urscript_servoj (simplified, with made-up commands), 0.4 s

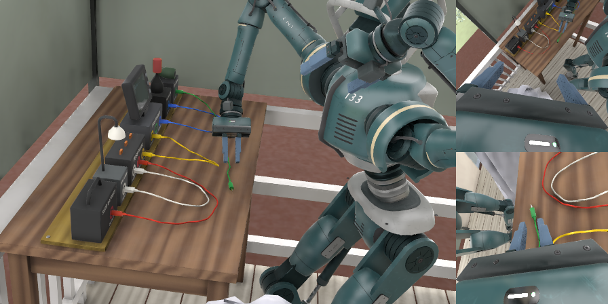R joints -36 132 -13 128 -150 -26 33, 319 -229 886, 13 70 -70, 98 -18 0, 23. L joints 21 115 27 98 -26 88 -58, 307 297 1341, 38 -63 -67, -91 -13 -39, 110. Torso joints 369. Base. Camera 809 1300 1747, -26 -85 -46, -96 26 7
right: servoj([-0.6216, 2.3108, -0.2307, 2.2340, -2.6107, -0.4499, 0.5768])
right: rq_move(201)
left: servoj([0.3633, 2.0071, 0.4662, 1.7133, -0.4482, 1.5297, -1.0101])
left: rq_move(0)
set_torso([0.369])
set_base([0.000, 0.000, 0.0000])

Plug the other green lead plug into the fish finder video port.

right: servoj([-0.7162, 2.3509, -0.1077, 2.2406, -2.5816, -0.3617, 0.5848])
set_base([0.000, 0.000, 0.0005])
